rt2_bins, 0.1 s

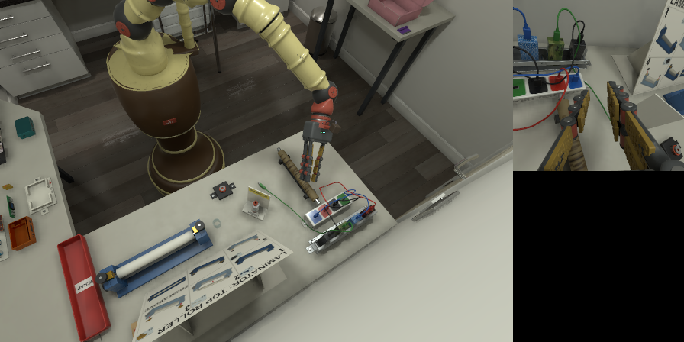R 749 407 975, 70 -41 -59, -18 -89 41, 28. Base. Camera 1048 52 1757, -43 21 -88, 37 93 4

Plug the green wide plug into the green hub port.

0 123 121 128 130 144 124 201 128 128 128
